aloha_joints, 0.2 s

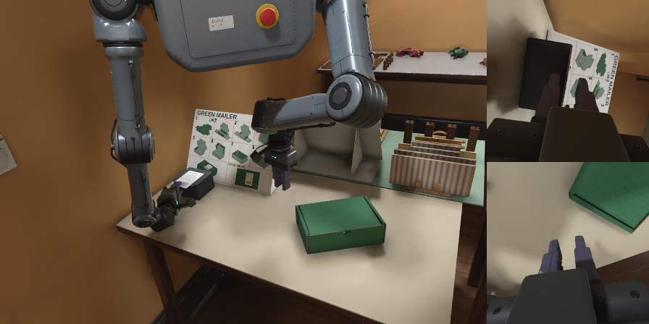R joints -51 -5 -35 118 64 -57 16, 73 -100 959, 0 0 -100, -82 -57 0, 21. L joints -10 7 8 34 -42 57 58, 331 249 857, 97 -25 -7, 6 -5 100, 25. Torso joints 692. Base. Camera -849 108 1565, 87 -9 -48, -16 -98 -11
[-0.173, 0.125, 0.137, 0.595, -0.729, 0.991, 1.021, 0.26, -0.898, -0.090, -0.606, 2.066, 1.114, -0.993, 0.277, 0.23, 0.692, 0.000, 0.000, 0.000]

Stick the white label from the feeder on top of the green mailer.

[-0.143, 0.116, 0.140, 0.581, -0.717, 0.966, 1.028, 0.23, -0.898, -0.090, -0.605, 2.066, 1.114, -0.994, 0.277, 0.23, 0.692, 0.000, 0.000, 0.000]
